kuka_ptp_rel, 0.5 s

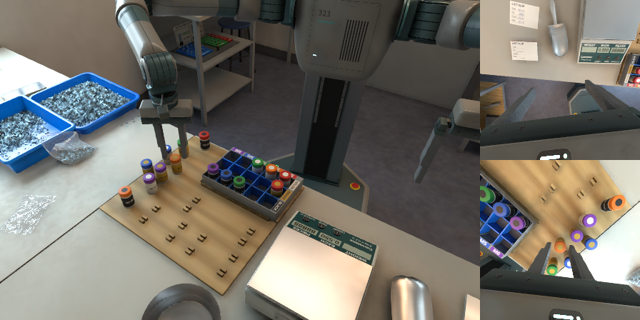R joints 103 57 -112 107 -86 77 26, 574 -357 81, 0 0 -100, 38 -92 0, 45. L joints 106 49 -93 98 -78 97 -130, 608 309 237, 0 0 -100, 0 -100 0, 128. Torso joints 597. Base. Camera 1166 76 689, -69 -27 -67, -36 93 0

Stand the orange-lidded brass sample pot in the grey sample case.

R: PTP_REL {A1 -1.20, A2 -0.13, A3 -0.14, A4 -0.07, A5 -0.94, A6 -0.95, A7 0.27}
L: PTP_REL {A1 0.01, A2 0.03, A3 0.00, A4 0.05, A5 0.00, A6 0.00, A7 0.02}
